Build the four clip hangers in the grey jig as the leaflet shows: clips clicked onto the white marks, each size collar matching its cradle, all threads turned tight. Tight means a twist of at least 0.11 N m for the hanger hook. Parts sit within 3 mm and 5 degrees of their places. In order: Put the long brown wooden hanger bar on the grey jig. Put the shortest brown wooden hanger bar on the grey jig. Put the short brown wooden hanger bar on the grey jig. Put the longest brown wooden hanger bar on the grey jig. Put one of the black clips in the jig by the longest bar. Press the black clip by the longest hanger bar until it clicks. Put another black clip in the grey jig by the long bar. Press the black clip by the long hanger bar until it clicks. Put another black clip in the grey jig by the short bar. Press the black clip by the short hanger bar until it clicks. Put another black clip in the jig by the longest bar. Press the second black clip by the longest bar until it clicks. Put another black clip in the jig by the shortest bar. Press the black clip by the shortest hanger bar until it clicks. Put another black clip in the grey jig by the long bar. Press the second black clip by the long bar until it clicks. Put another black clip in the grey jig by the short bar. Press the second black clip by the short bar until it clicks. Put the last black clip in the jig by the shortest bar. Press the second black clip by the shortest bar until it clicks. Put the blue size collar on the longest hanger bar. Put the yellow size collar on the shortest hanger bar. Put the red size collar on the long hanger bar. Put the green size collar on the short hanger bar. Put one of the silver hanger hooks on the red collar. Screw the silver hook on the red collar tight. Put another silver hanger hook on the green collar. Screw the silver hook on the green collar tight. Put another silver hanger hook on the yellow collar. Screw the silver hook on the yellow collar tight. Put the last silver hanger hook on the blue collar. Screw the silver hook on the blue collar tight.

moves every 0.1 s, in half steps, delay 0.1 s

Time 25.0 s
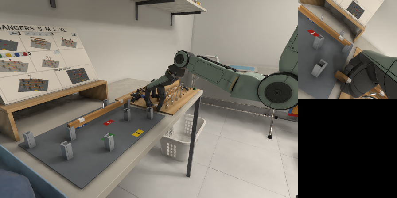C521 R510581437500600500414500551018t520538649i531574650m508575649r487548580e595534361

Rt500504500i500494500m500496500
Rt500504500i500494500m500496500
Rt499500500i500499499m500496500
Rm500496500
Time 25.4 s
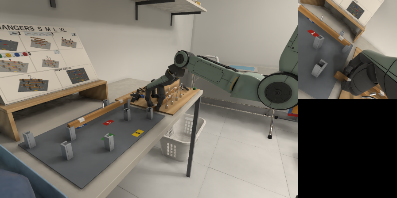C521 R510581437500600500414500551010t520541649i531569651m508571650r487548580e595534361

Rt500502499i500498499m500501500
Rt501513496i499492498m500497498r500500498
Rt502523492i498487496m499492495r500500496
Rt503530488i497484494m499487494
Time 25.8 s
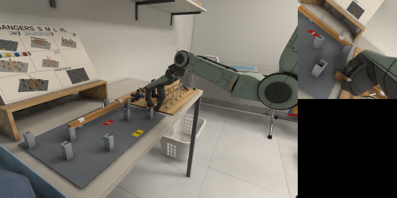C521 R510581437500600500414500551008t520542648i531568650m508570649r487548579e595534361

R500498500r500500496
R500490500502498501500t504528489r500500497
R500480500r500500497
R500470500r500501497
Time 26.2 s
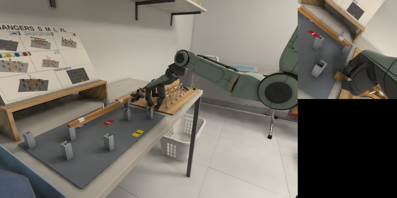C521 R510580437499600500414499551006t519543648i532567650m508569649r487548574e595534361

R500462500
R500458500r500501497
R500462500500500500500
R500476500t505528489r500501497
